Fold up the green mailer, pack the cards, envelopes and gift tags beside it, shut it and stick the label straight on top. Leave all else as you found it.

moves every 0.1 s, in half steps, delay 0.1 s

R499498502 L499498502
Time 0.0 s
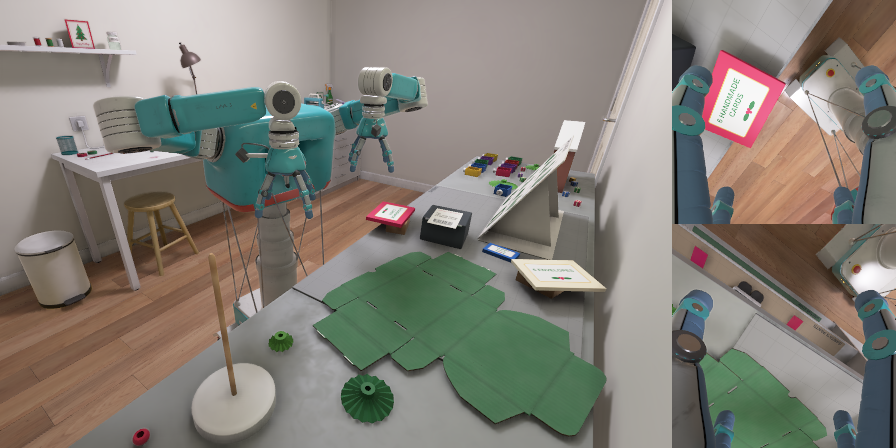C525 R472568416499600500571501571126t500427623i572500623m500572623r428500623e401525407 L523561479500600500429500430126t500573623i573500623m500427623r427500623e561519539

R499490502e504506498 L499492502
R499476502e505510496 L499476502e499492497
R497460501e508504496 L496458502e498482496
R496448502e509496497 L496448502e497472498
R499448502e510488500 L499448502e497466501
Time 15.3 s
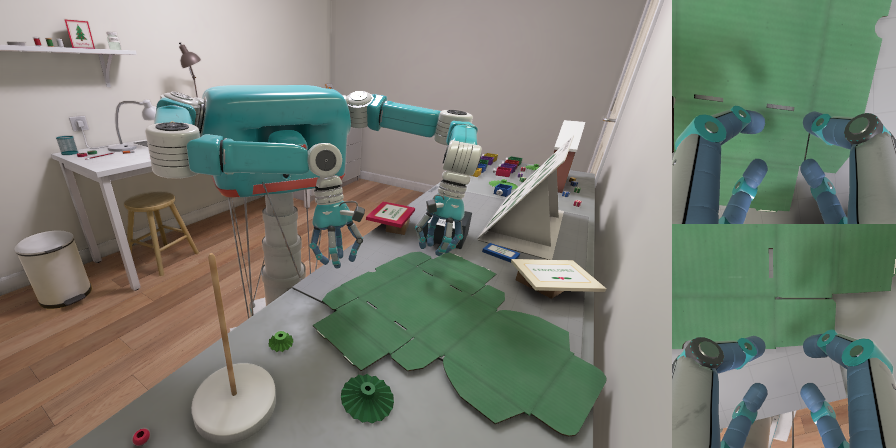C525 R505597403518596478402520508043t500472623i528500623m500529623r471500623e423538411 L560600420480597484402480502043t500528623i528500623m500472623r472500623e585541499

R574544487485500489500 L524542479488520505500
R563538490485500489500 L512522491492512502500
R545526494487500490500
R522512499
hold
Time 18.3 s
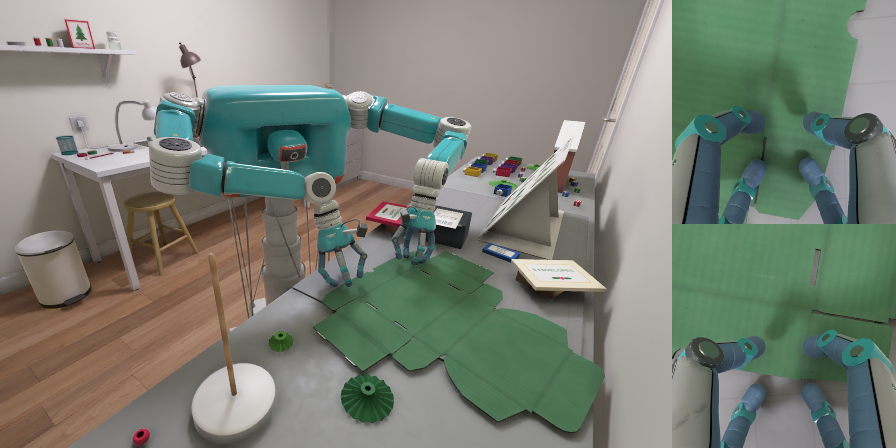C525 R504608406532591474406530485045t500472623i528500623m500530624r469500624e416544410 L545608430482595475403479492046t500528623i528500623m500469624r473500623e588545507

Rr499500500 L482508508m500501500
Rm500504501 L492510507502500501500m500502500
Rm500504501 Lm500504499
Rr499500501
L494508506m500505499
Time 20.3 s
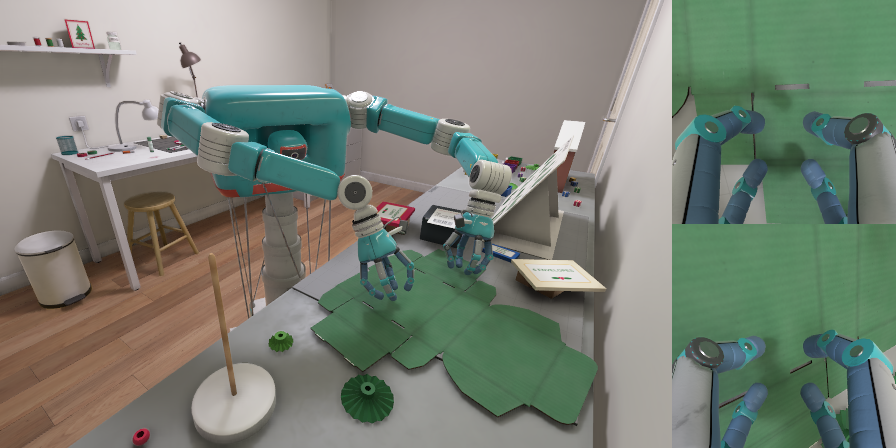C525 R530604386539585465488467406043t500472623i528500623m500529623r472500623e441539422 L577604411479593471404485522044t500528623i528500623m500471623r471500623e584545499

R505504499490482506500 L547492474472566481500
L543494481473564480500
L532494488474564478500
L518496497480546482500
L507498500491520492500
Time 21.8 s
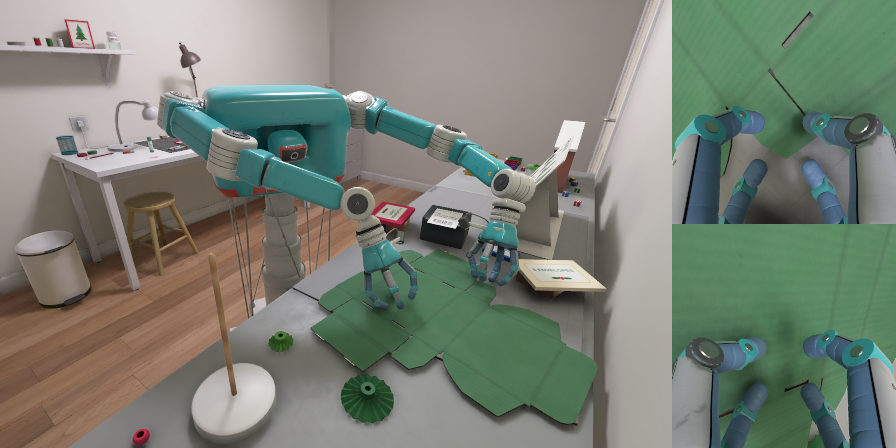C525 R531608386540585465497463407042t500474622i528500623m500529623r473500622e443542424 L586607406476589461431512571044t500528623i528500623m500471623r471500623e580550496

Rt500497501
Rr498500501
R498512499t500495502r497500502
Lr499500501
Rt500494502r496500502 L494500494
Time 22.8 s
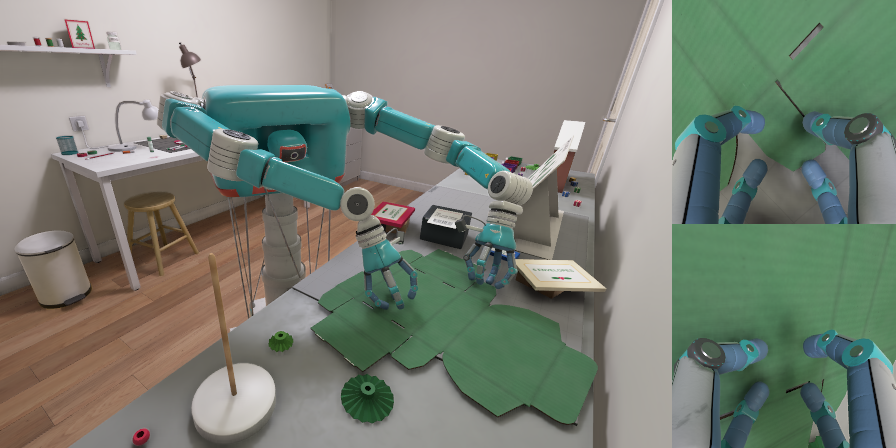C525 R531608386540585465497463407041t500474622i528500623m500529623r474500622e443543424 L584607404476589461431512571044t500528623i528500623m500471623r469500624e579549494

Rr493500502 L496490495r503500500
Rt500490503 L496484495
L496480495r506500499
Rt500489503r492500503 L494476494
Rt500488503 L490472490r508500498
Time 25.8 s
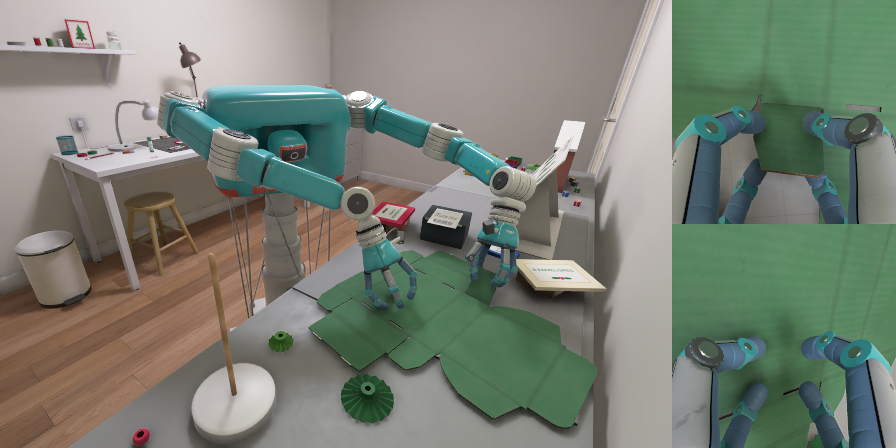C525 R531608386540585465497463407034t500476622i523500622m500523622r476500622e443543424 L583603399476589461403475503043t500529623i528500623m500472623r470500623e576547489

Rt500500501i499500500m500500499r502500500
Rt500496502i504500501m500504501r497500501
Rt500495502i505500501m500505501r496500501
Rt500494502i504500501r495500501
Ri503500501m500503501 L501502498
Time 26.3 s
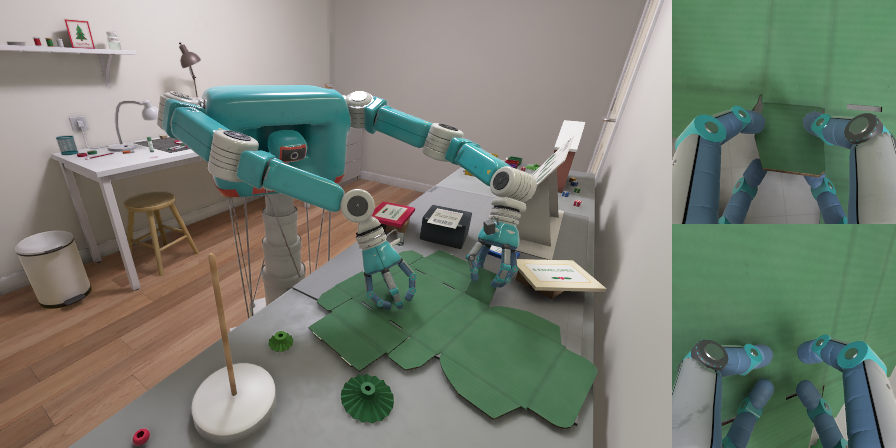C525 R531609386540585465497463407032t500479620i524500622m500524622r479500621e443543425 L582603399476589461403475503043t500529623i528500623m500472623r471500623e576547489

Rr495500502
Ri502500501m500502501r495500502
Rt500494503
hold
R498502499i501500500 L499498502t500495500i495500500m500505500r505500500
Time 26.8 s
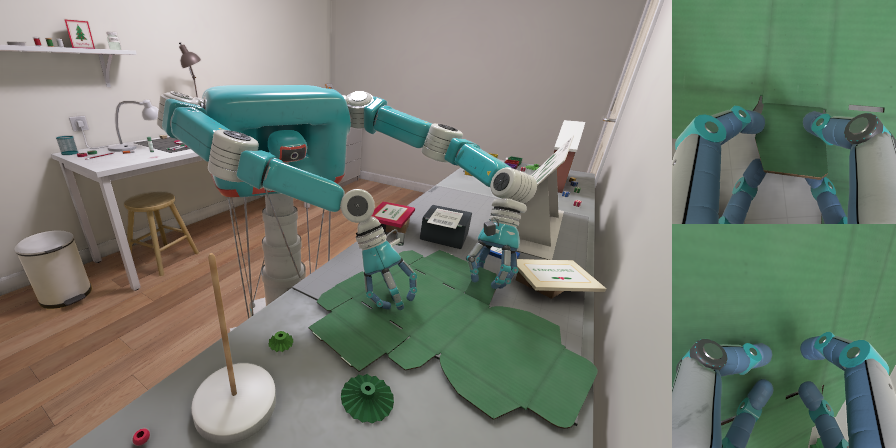C525 R531609386540585465497463407035t500478621i526500623m500526623r478500621e443543425 L583604399476589461403475503043t500529623i528500623m500472623r471500623e575547488

R498488499m500501500r495500502 L497498501
R497474501 L496500500502500501500t500495500r505500500
R499460502i501500500r497500501 L494498499t500495500i495500500m500505500r505500500
R496454507t500501500i499500500m500499500r501500500 L494496499500502500500t500495500i495500500m500505500r505500500
R485456522497498498500t500508498i490500497m500490497r510500497 Lt500495500i495500500m500505500r505500500
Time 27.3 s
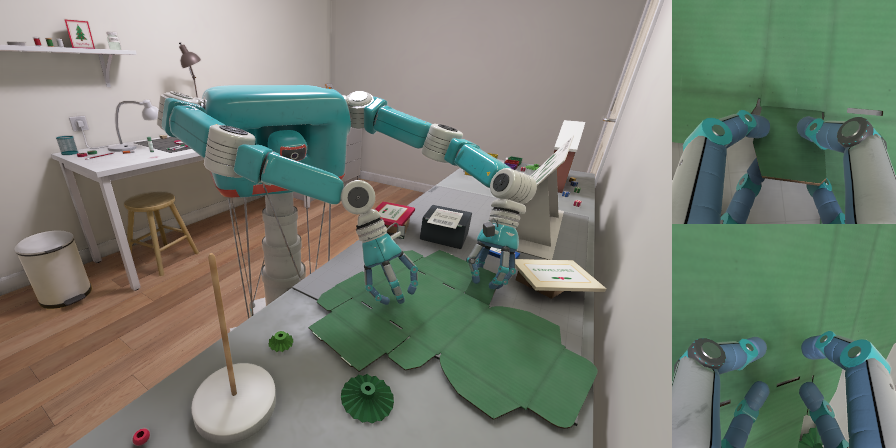C525 R530602386540585465497463407041t500473623i527500623m500527623r474500623e441538422 L582604398476589462403475504030t500521623i522500623m500478623r478500623e575547488

R473464540494496494500t500503500i497500500m500497500r503500500 L499498502t500495500i495500500m500505500r505500500
R460472562495496493500t500509497i488500496m500488496r512500496 Lt500495500i495500500m500505500r505500500
R454480580495498493500t500498501i502500502m500502502r497500502 Lt500495500i495500500m500505500r505500500
R453492590494498494500r497500501 Lt500495500i495500500m500505500r506500500
R452502592494496494500i505500502 Lt500495500i495500500m500505500r506500500
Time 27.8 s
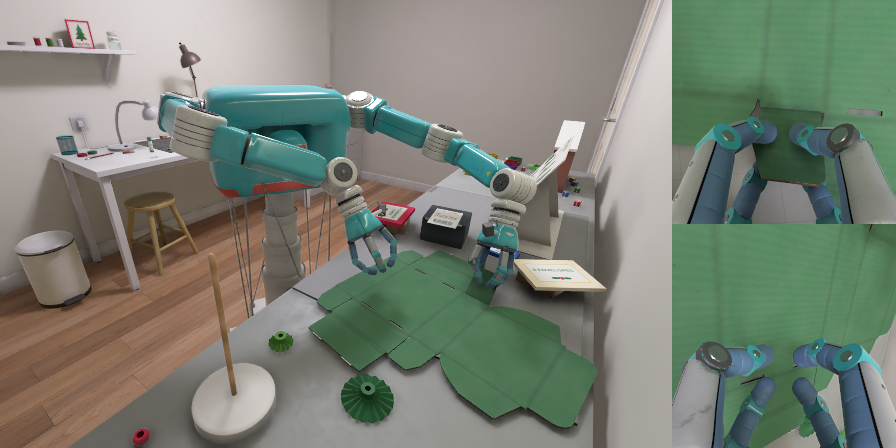C525 R520596403545580461497458409030t500478623i521500622m500521622r479500622e428528413 L582604398475589462403475504016t500514623i516500623m500485623r484500623e575547488

R453506590496496495500 Lt500495500i495500500m500505500r506500500
R451506589496498495500m500501500 Lt500495500i495500500m500506500r506500500
R452506592494498494500 Lt500495500i494500500m500506500r506500500
R452506592495498493500 L495492497501502494500t500500499i494500499m500502499r501500499
R453506590495496493500 L478482483507506481500i496500500m500501499
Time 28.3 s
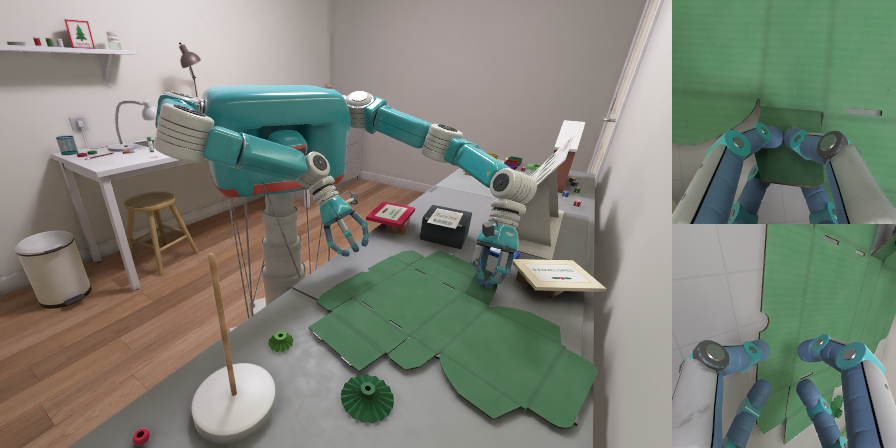C525 R508598427551575459496454411034t500476623i523500623m500523623r476500623e424530411 L581604398477590462403477505007t500509624i510500624m500489625r489500625e574547487

R454504584494496494500 L465474473512508472500t500488493i486500491m500517490r517500490
R461504572494498494500 L474480481t500476484i470500475m500533475r533500475
R471504555496498495500 L494492494502500492500t500468474i461500457m500541457r542500457
R487500530 Lt500470474i461500457m500540457r540500457
R495498509498500499500 L499496502
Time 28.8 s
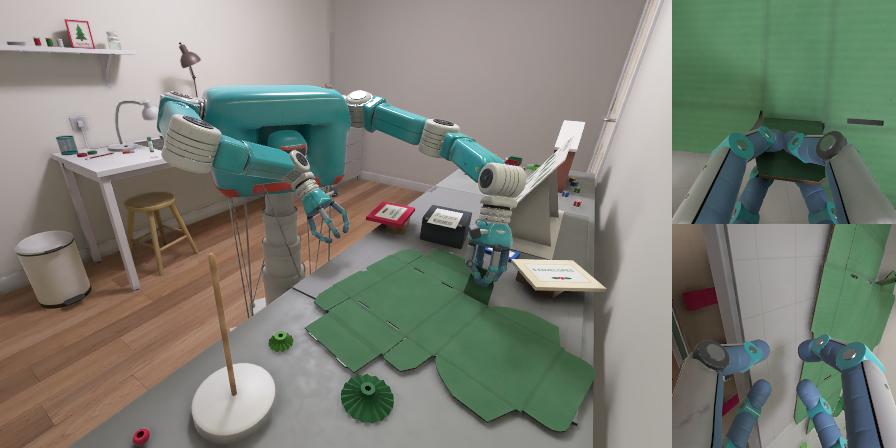C525 R499599443556571457496450413034t500476623i523500623m500524623r476500623e427534413 L577601394488594468401490507000t500506622i507500623m500492622r493500622e570543482

hold
hold
hold
hold
L501496503
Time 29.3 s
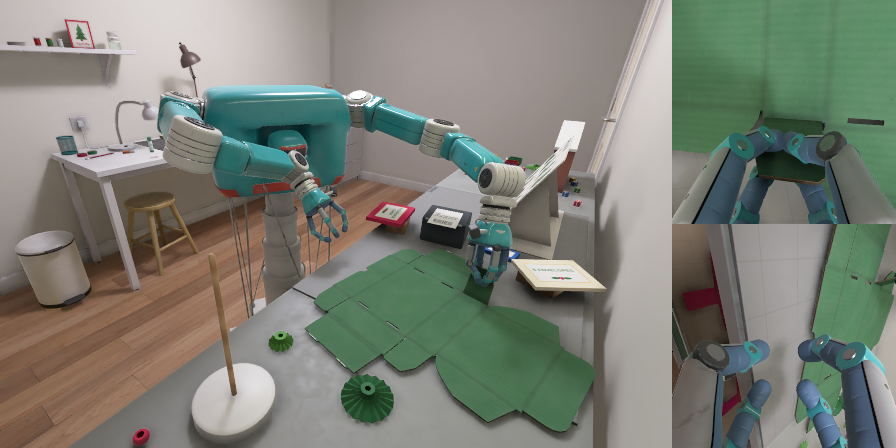C525 R499599443556571457496450413034t500476623i523500623m500524623r476500623e427535413 L577601394488594468401490507000t500506622i507500623m500492622r493500622e570543482

L501494503
hold
hold
hold
L485496519507498495500
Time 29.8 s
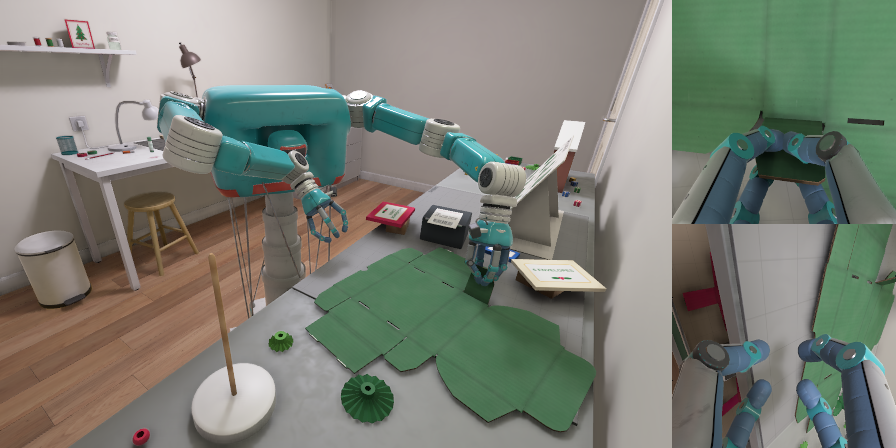C525 R499599443556571457496450413034t500476623i523500623m500524623r476500623e427535413 L577601394488594468401490507000t500506622i507500623m500492622r493500622e571543482

L471496534515494490500
L472496537517490487500
L478494531516490488500
L480494527516492488500
L480494527516492488500
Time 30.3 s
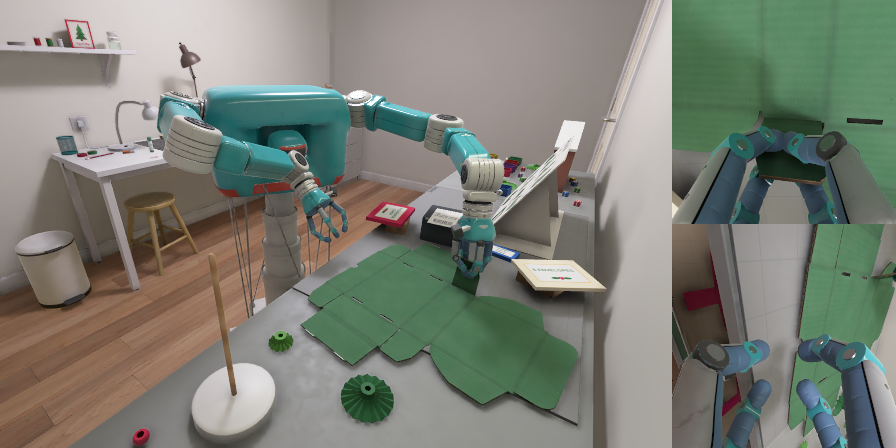C525 R499599443556571457496450413034t500476623i523500623m500524623r476500623e427535413 L571600403500598481400500499000t500506622i507500623m500492622r493500622e574539485

L482494527517490491500
L484492523517490491500
L485494522517492491500
L485494522518490489500
L484492523518490489500
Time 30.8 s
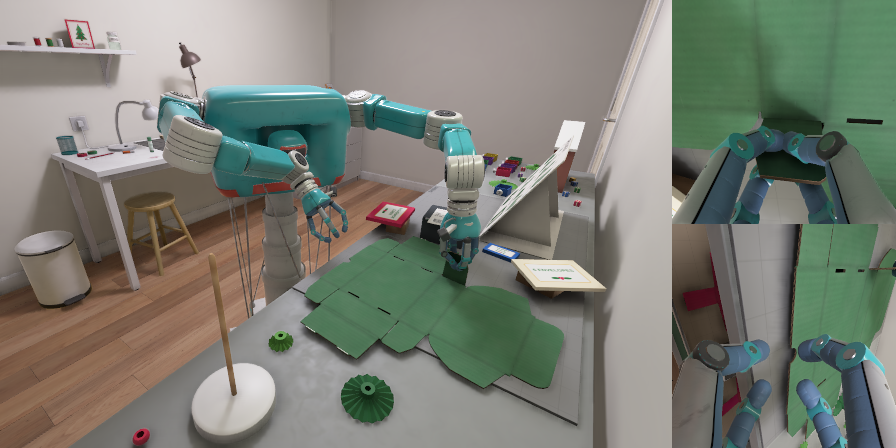C525 R499599443556571457496450413034t500476623i523500623m500524623r476500623e427535413 L568600409511599496401510491000t500506622i507500623m500492622r493500622e572536482

L484492523519490490500
L491496516513494494500
L497496505
Lt501471474m501539458r539500458
Lt501471474i462500458m501539458
L498496499499500502500t501471474m501539458
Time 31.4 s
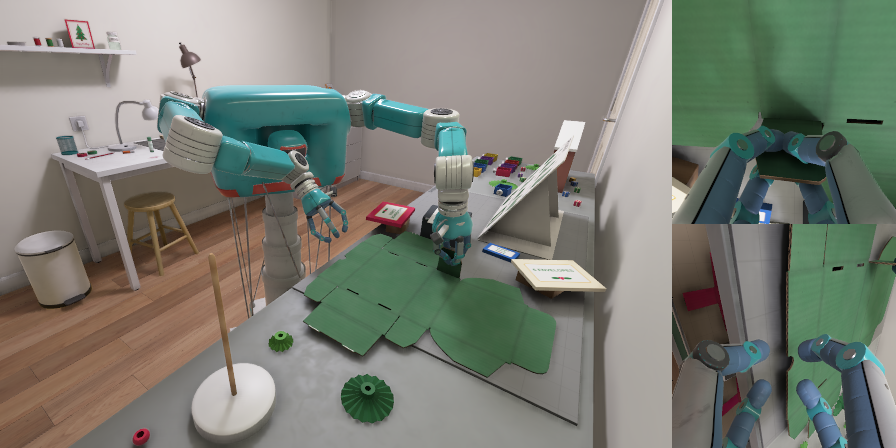C525 R499599443556571457496450413034t500476623i523500623m500524623r476500623e427535413 L566599412516599506402516488000t500506622i507500623m500492622r493500622e569535480

L498496492497502510500t501471474m501539458
R502498501 L496496484494506518500t501471473m501539457
R510502499 L496494479494508522500t501471474m502539458
R518508497500502500500 L496492479492510521500t501471474i462500459m502539458
R521510496500504500500 L497486485494508518500t501471474m502539458
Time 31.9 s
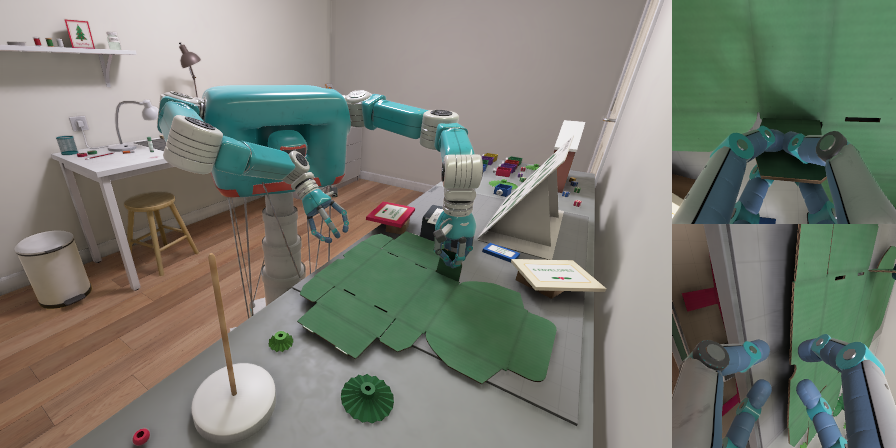C525 R500599442556571457496450413034t500476623i523500623m500524623r476500623e428535413 L565598408503600501400504491000t500506622i507500623m500492622r493500622e568537480

R521510496500504500500 L496478491496504511500t501471474m502539458
R521510496500504500500 L494472494499502506500t501471474m502539458
R519508495 L496472495t501471474m502539458
R514504496500502500500 L498482499t501471474m502539458
Lt501471474m502539458
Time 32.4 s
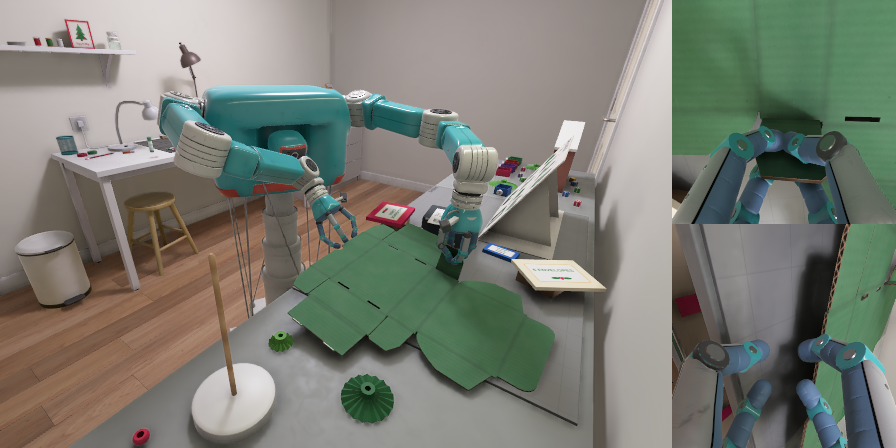C525 R506603441554571455493450414034t500476623i523500623m500524623r476500623e431538415 L564593405496600498400496495000t500506622i507500623m500492622r493500622e567535479

Lt501471474m502539458
Lt501471473m502539458
Lt501471473m502539457
Lt501471473m502539457
R498488499502500501500m500501500 Lt501471473m502539457
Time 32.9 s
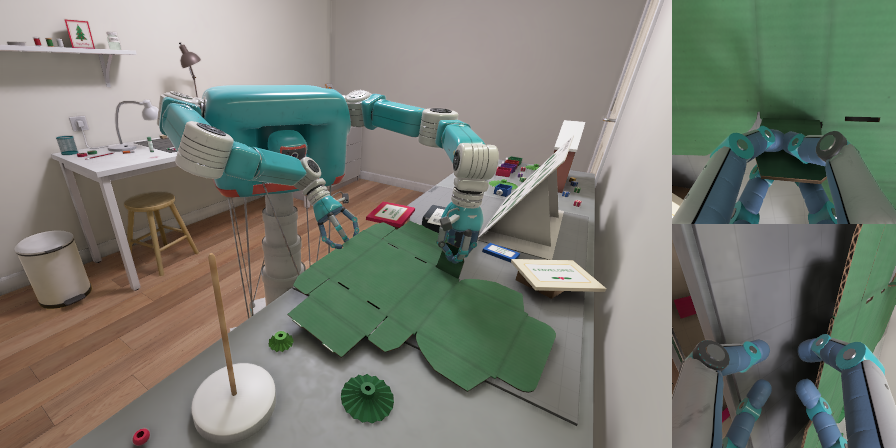C525 R506603441554571455493450414034t500476623i523500623m500523623r476500623e431538415 L564593406496600498400496495000t500506622i507500623m500492622r493500622e568535479

R494472494509500501500 Lt501471473m502539457
R501470487513502501500m500502501 Lt501471474m502539458
R518484476513502501500 Lt501471474m502539458
R534494469512502503500t500505500i496500501m500497501r505500500 Lt501471474m502539458
R539498465512502503500i497500501m500497501 Lt501471473m502539457
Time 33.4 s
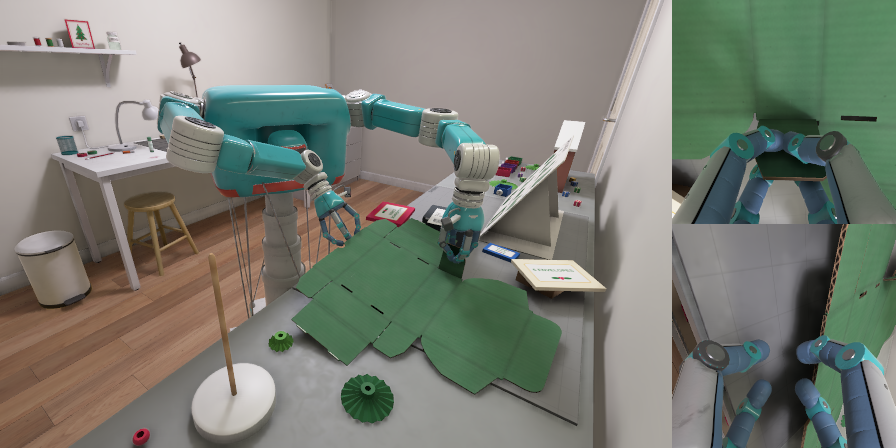C525 R509599436552576462493459409030t500477623i519500621m500520622r477500623e428534413 L565593405497600498400497494001t500506622i507500622m500492622r493500622e568535479

R533498471509502501500t500505500i499500502m500497501 Lt501470473m502539457
R520498481t500505500i501500503m500499502r505500500 Lt501470473m502539457
Rt500505500i502500503m500500502r505500500 Lt501470473i462500457m502539457
Rt500505500i502500503m500500502r505500500 Lt501470473i462499459m502539457
Rt500505500i502500503m500500502r505500500 Lt501470473m502539458
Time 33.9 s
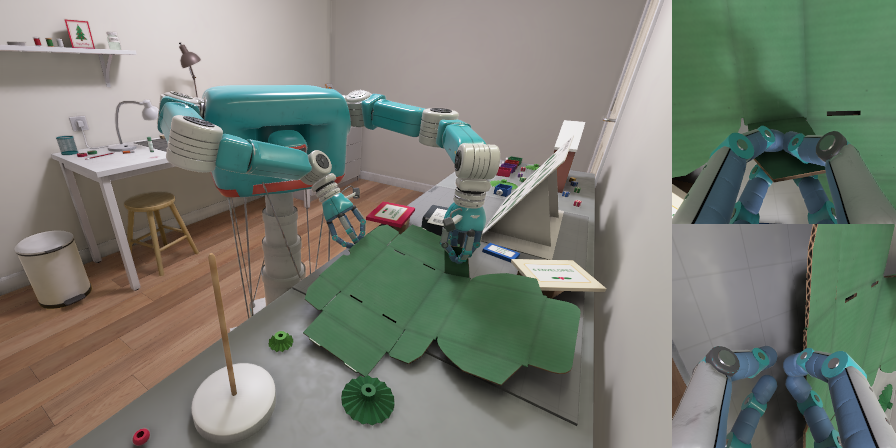C525 R512599433552578465492463407012t500485623i508500620m500510621r484500623e428534413 L566593405498600498400498494001t500506622i507500622m500492622r493500622e568535479

Rt500505500i502500504m500500503r505500500 Lt501470473i462499460m502539458
R507504495497500498500t500505500i502500504m500500503r505500500 L484498507503504506500t502470473m502539458
R509514496492500498500t500505500i501500503m500499502r505500500 L479502513505508512500t502470473m502539458r539499459
R510522494487500499500t500506500i499500503m500498502r506500500 L476506518507510516500t502470473i462499458m502539458
R510524494485500498500t500506500i498500502m500497501r506500500 L475506520507510516500t502470473i463499460m503539458
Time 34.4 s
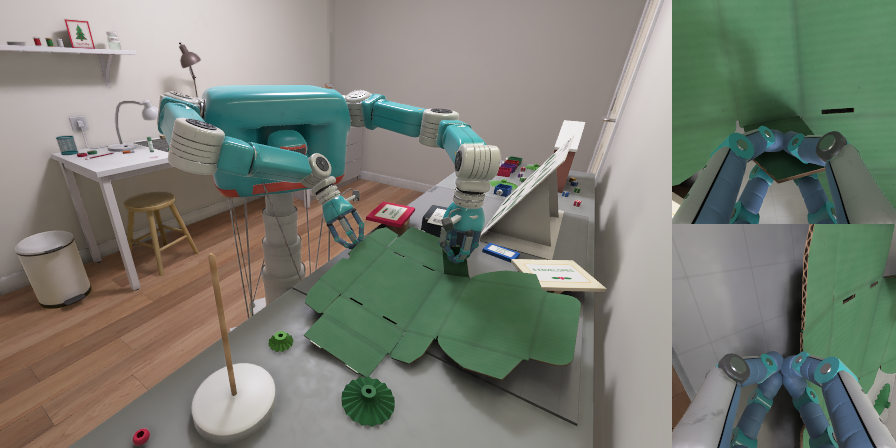C525 R512602433552576461492459409003t500491624i505500622m500507623r490500624e429536414 L565594407494600499400494496001t500506622i507500622m500492622r493500623e568536480

R511518493488500500500t500506499i498500501m500496500r506500499 L472508521503508511500t502470473i462499459m503539457r539499458
R515508490494500506500t500505498i499500499m500498499r505500498 L464510523496506500500t502470473i463499460m503539457
R519500488499500509500t500508496i495500497m500494497r509500496 L457514526490504494500t502470473m503540458
R519496488504500509500 L457514526489502491500t502470473m503539458
R520492486508500514500r508500496 L457514526491500492500t502470473i463499461m503539458
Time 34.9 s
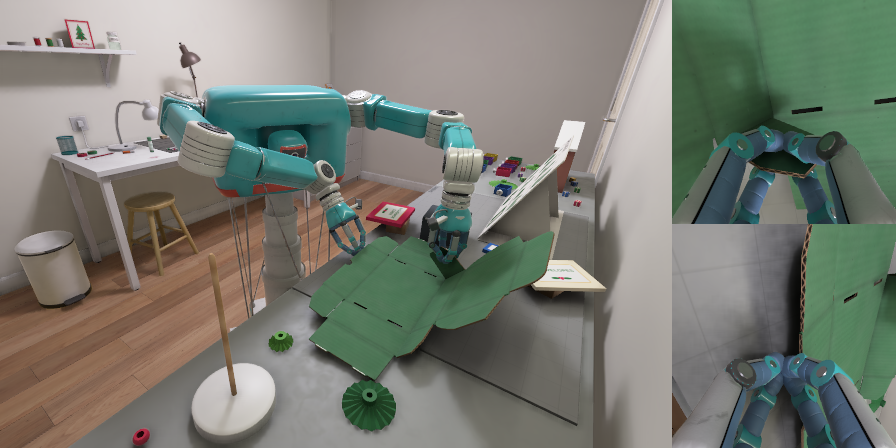C525 R514605432547578459494456410001t500492625i504500622m500507623r492500624e433537416 L560598411500600493400500499001t500506622i507500622m500492622r493500623e575537486

R523488483514500520500t500507496i496500498m500495497 L456512523491500495500i462500458m500539457r539500455
R527484481518500522500i497500498 L455510522492500498500
R528480479520498521500 L455510522492500498500
R527484481522498522500t500506496m500496497 L454514520492498498500
R523496483523500525500i498500498 L465518517495494497500
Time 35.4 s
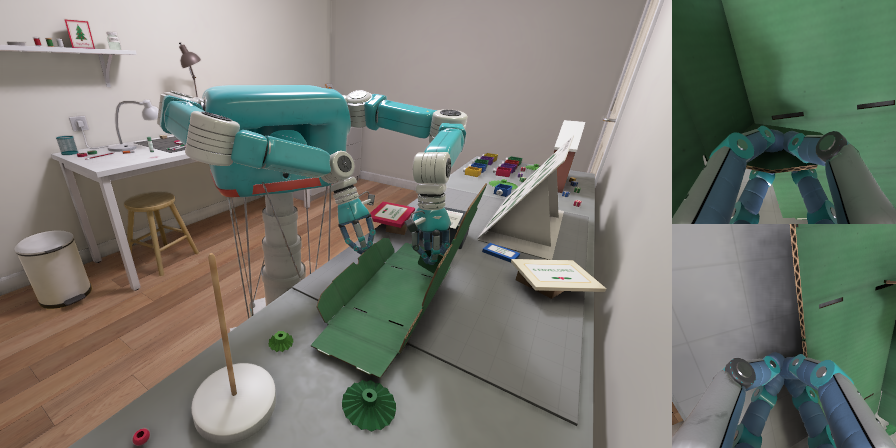C525 R518601428531591473502471404003t500492625i503500622m500508624r493500624e437532418 L553601416510598484401509495001t500507622i507500622m500492623r493500623e578537489

R522506482523500527500 L469520514496492500500
R520510481522500529500t500506497 L471520511496492500500
R516500488518500522500i498500498m500495497 L480522511497492498500
hold
R503500499503500502500
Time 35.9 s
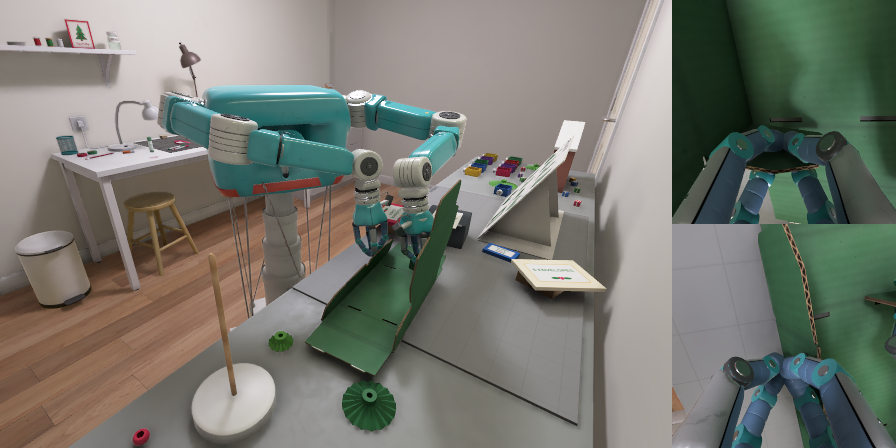C525 R522602425513598488506487401004t500492624i504500621m500509623r493500624e444534424 L549604417516597480402514487001t500507622i507500622m500492622r493500623e577539489

Rt500505497
Ri498500499
hold
Rt500503497i500500499m500497498r505500497 L489516503506490513500
Rt500497499i507500501m500503500r499500499 L489520496513472521500
R502500497500488493500t500490499i515500501m500510500r491500499 L490522494515468522500
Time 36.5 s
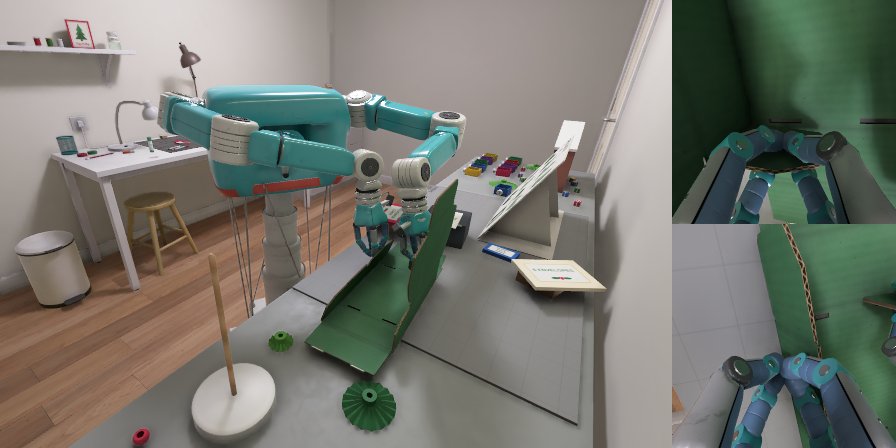C525 R522602425513598489506488401005t500491624i504500621m500509623r493500624e444534425 L549604417514597482402511482001t500507622i507500622m500492622r493500623e576540487

R505500487498470480500t500488500i517500502m500512501r489500500 L495522497510482515500
R507502483497466473500t500491500i517500503r490500500
R511506485498480476500t500496500i514500503m500507501
R513510489500494479500 L498518503503500506500
R514512492500498484500t500501500i506500502
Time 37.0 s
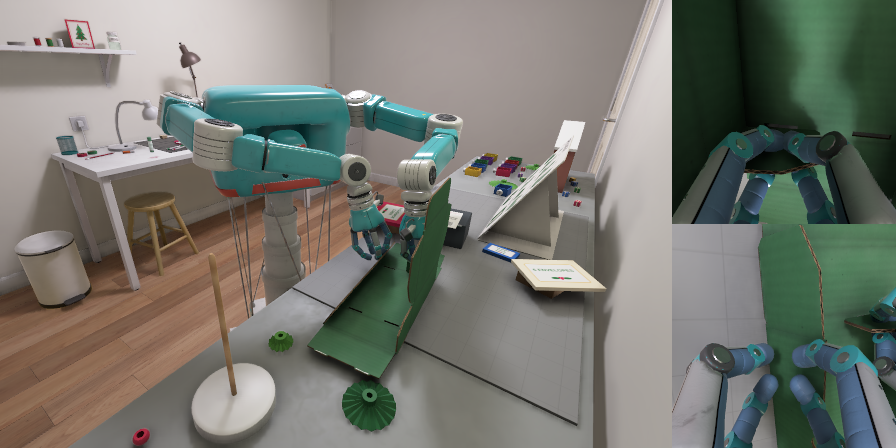C525 R524603423532594492521484404023t500480623i520500622m500517622r483500623e436537418 L548604416510599488405506471001t500507622i507500622m500492622r493500623e574540486

R511510493500498488500i504500502
Ri502500502m500504502
Rt500501500i501500502
Ri501500502
Ri500500501
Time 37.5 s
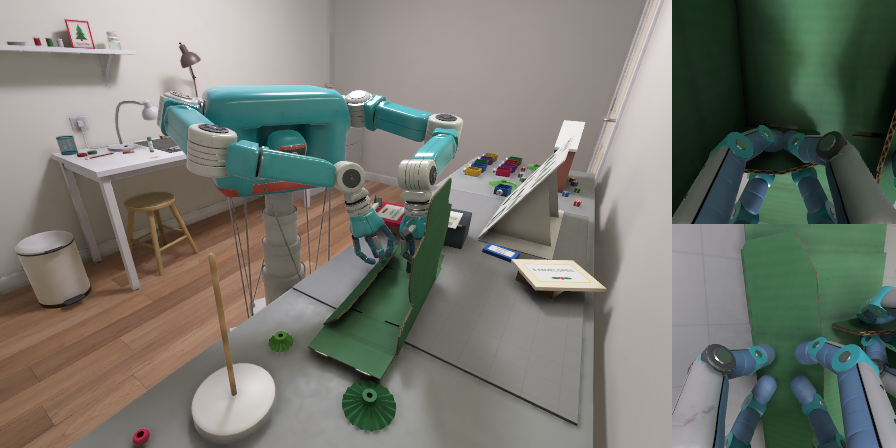C525 R525604422539592492521483404023t500481623i520500624m500517622r482500623e435539417 L548604416510599488405506471001t500507622i507500622m500492622r493500623e574540486

R494498503t500491500i510500501m500514502r490500500
R480490511t500483500i522500500m500526501r482500500
R465484517506500506500t500478500i531500498m500535499r477500500
R453482517512500516500i523500498m500534498
R454480504510492519500i511500499m500526497 L497520505
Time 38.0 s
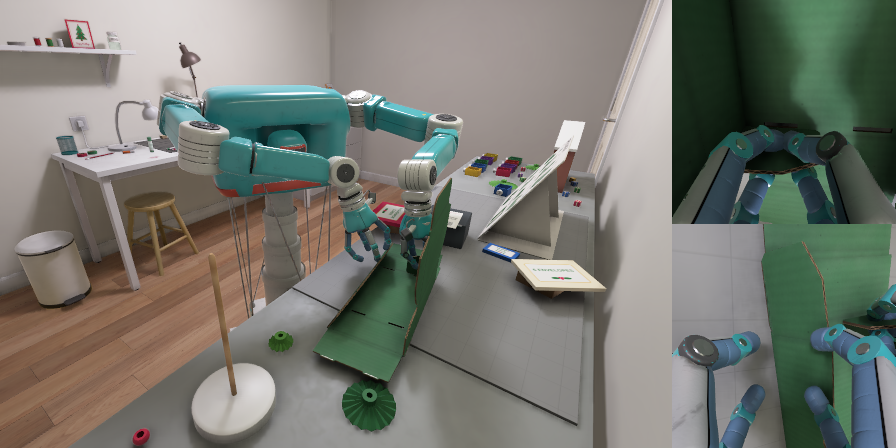C525 R518601425535594496522488403069t500461623i544500623m500544623r463500623e430536415 L548604416510599488405506471001t500507622i507500622m500492622r493500623e574540486

R461472484501478514500i503500499m500516497
R464466458494468510500i497500500m500508498 L497518505501500503500
R466464432492466507500i495500500m500502500 L497518505499500497500
R471468414493466508500m500493502 L497516505499500495500
R482478404493466508500m500486503 L497514505497500494500
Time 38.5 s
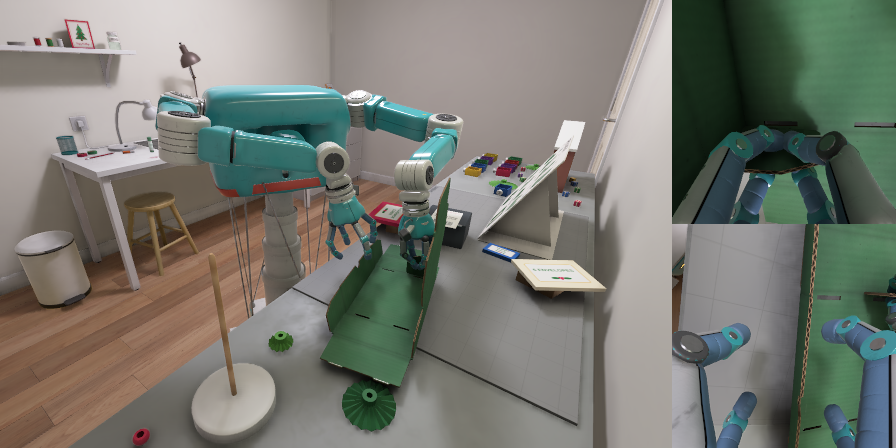C525 R508593412526597500547487413085t500458623i543500623m500557621r458500623e423531411 L548605416515598486405510470001t500507622i507500622m500492622r493500623e574540485

R490488402492466507500m500486502 L497512505496500495500
R495498400492466507500m500489501
R499502409493464508500
R502506425494464506500
R504504449495472504500
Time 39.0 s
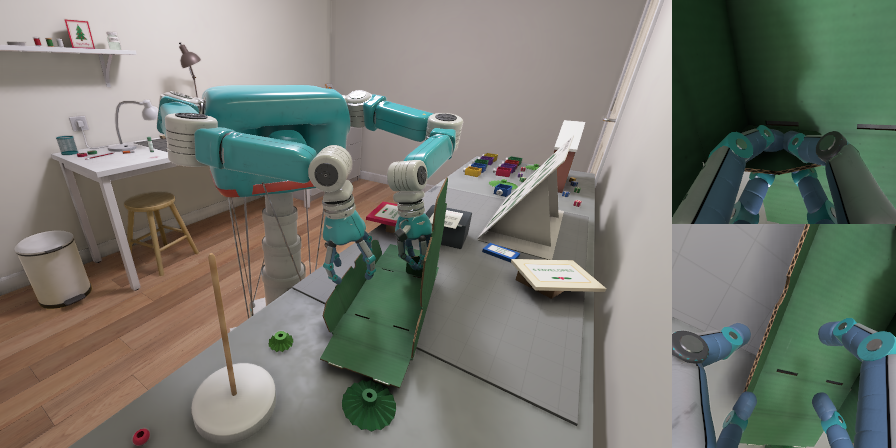C525 R507593387520598502573487433071t500458623i542500623m500542623r458500623e430533414 L548605416518597484405513470001t500507622i507500622m500493622r493500623e574540485

hold
R500498496
hold
hold
hold
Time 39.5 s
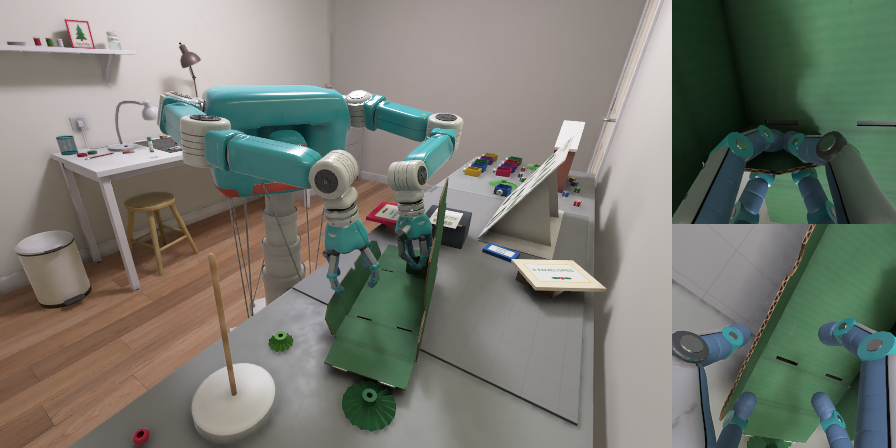C525 R507593384519598502577487437070t500458623i542500623m500542623r458500623e433533416 L548605416518597484405513470001t500507622i507500622m500493622r493500623e574540485

hold
R501498498
hold
hold
hold
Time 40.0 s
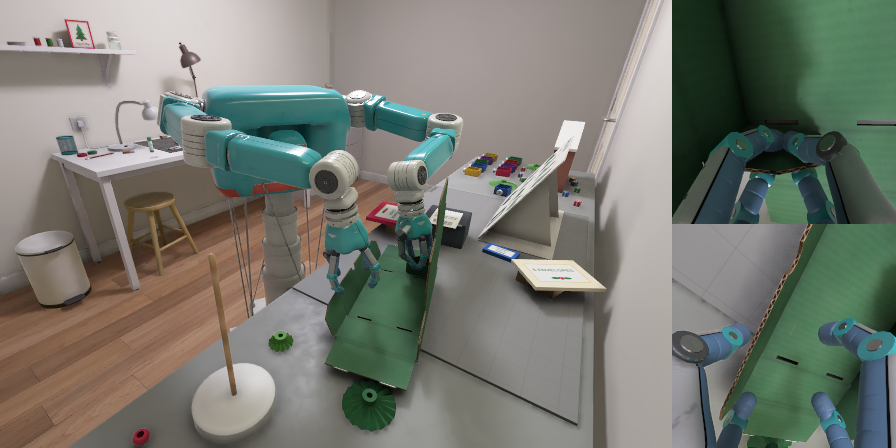C525 R507593384519598502577487437070t500458623i542500623m500542623r458500623e433533416 L548605416518597484405513470001t500507622i507500622m500493622r493500623e574540485

hold
hold
hold
hold
hold
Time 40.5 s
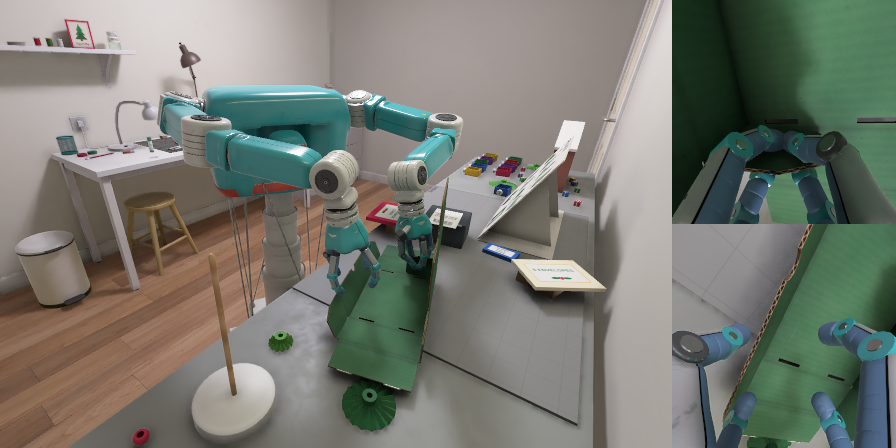C525 R507593384519598502577487437070t500458623i542500623m500542623r458500623e433533416 L548605416518597484405513470001t500507622i507500622m500493622r493500623e574540485

hold
hold
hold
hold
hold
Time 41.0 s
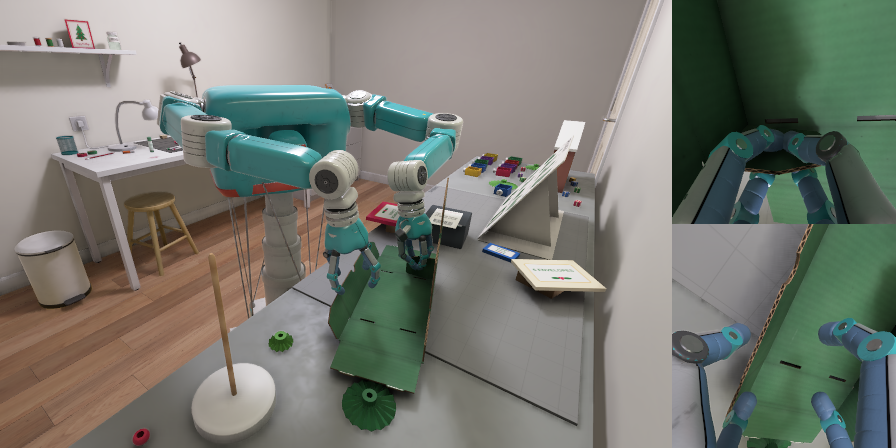C525 R507593384519598502577487437070t500458623i542500623m500542623r458500623e433533416 L548605416518597484405513470001t500507622i507500622m500493622r493500623e574540485

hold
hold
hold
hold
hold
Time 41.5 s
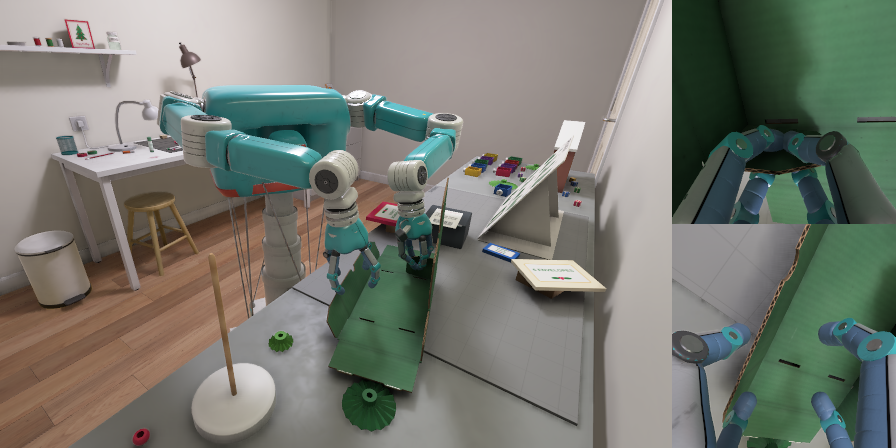C525 R507593384519598502577487437070t500458623i542500623m500542623r458500623e433533416 L548605416518597484405513470001t500507622i507500622m500493622r493500623e574540485

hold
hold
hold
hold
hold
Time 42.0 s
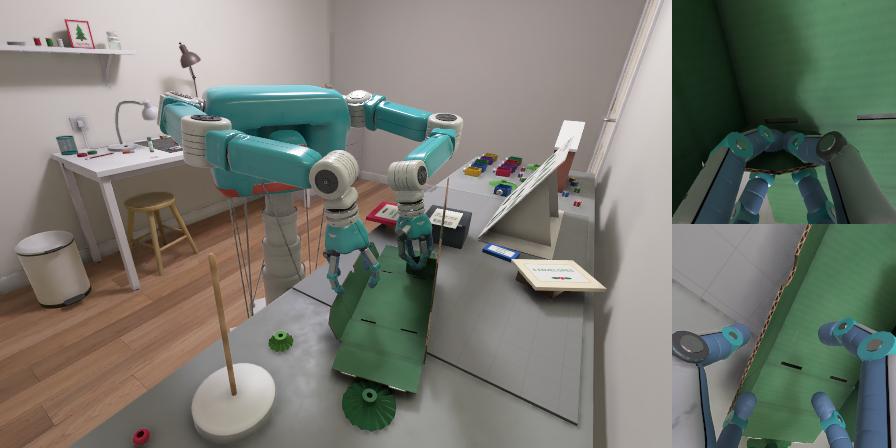C525 R507593384519598502577487437070t500458623i542500623m500542623r458500623e433533416 L548605416518597484405513470001t500507622i507500622m500493622r493500623e574540485

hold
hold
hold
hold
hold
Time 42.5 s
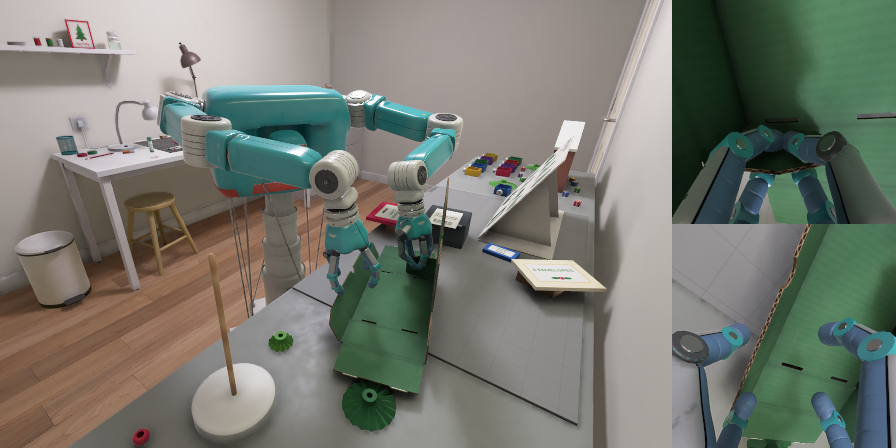C525 R507593384519598502577487437070t500458623i542500623m500542623r458500623e433533416 L548605416518597484405513470001t500507622i507500622m500493622r493500623e574540485

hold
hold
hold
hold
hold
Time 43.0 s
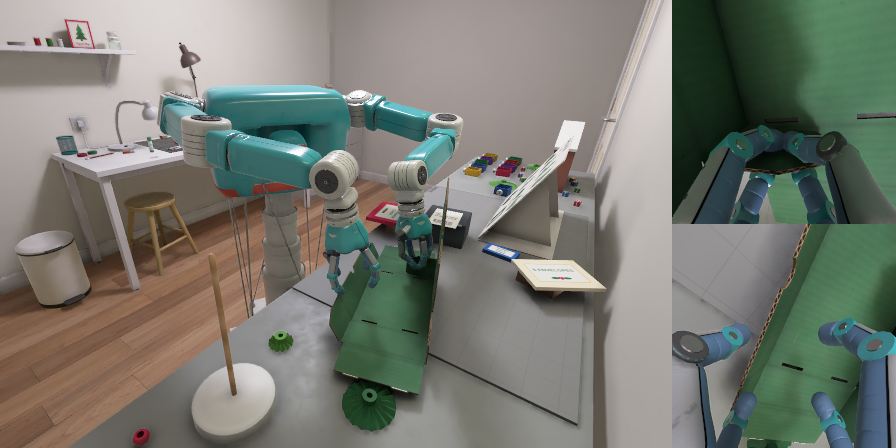C525 R507593384519598502577487437070t500458623i542500623m500542623r458500623e433533416 L548605416518597484405513470001t500507622i507500622m500493622r493500623e574540485

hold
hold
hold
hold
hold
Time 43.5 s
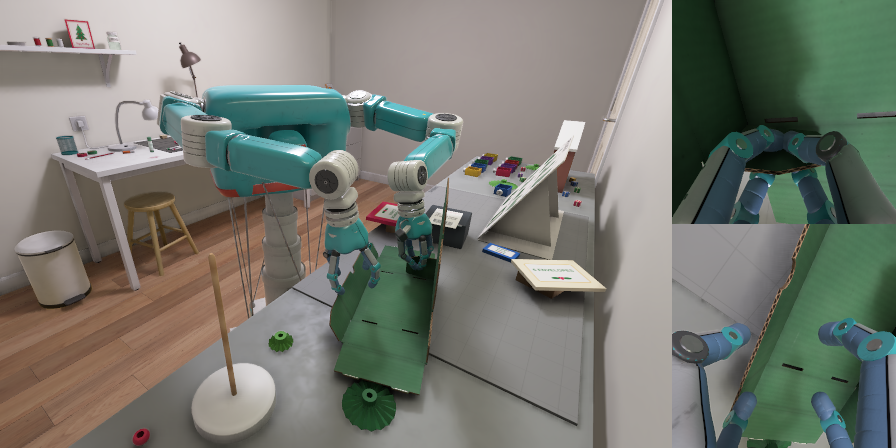C525 R507593384519598502577487437070t500458623i542500623m500542623r458500623e433533416 L548605416518597484405513470001t500507622i507500622m500493622r493500623e574540485

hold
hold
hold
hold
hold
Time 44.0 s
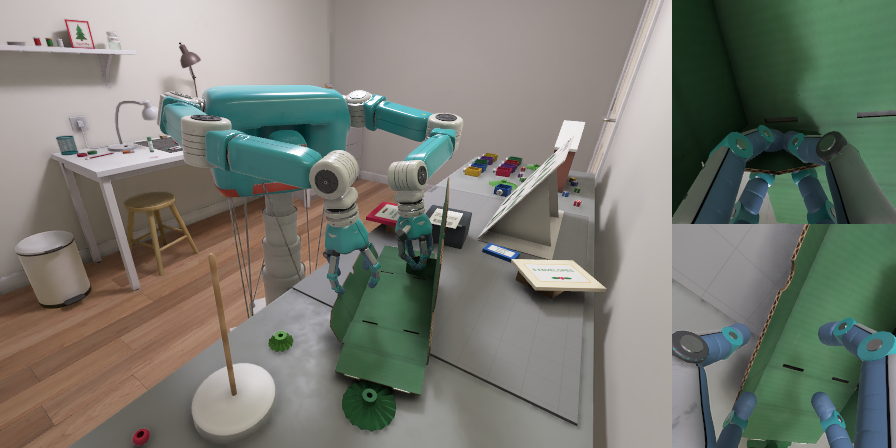C525 R507593384519598502577487437070t500458623i542500623m500542623r458500623e433533416 L548605416518597484405513470001t500507622i507500622m500493622r493500623e574540485

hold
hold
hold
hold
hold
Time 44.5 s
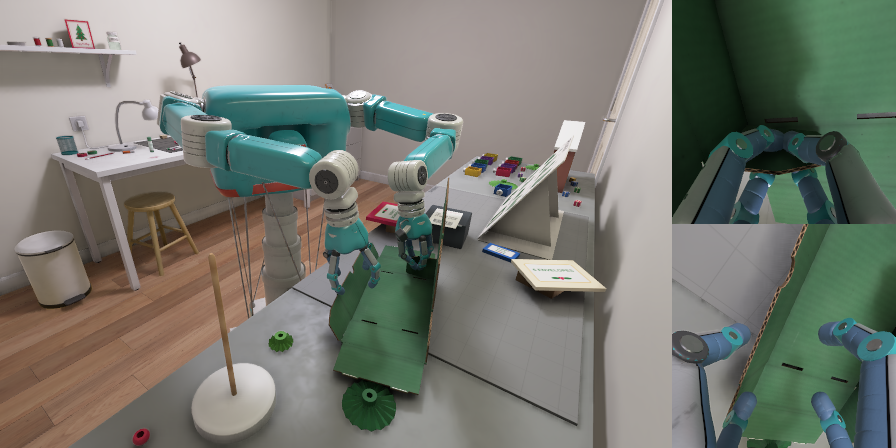C525 R507593384519598502577487437070t500458623i542500623m500542623r458500623e433533416 L548605416518597484405513470001t500507622i507500622m500493622r493500623e574540485

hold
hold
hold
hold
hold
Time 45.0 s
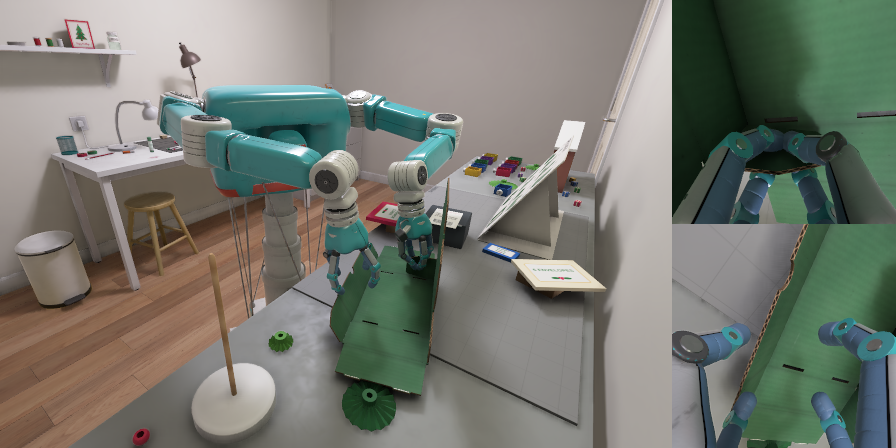C525 R507593384519598502577487437070t500458623i542500623m500542623r458500623e433533416 L548605416518597484405513470001t500507622i507500622m500493622r493500623e574540485

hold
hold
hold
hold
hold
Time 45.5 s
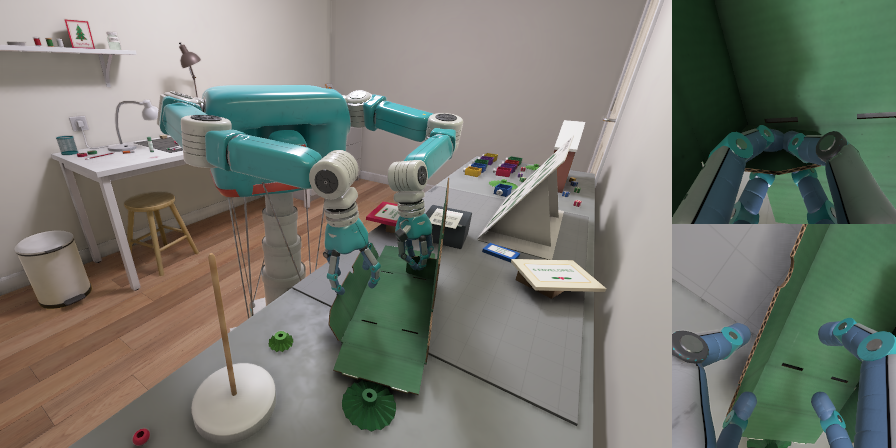C525 R507593384519598502577487437070t500458623i542500623m500542623r458500623e433533416 L548605416518597484405513470001t500507622i507500622m500493622r493500623e574540485

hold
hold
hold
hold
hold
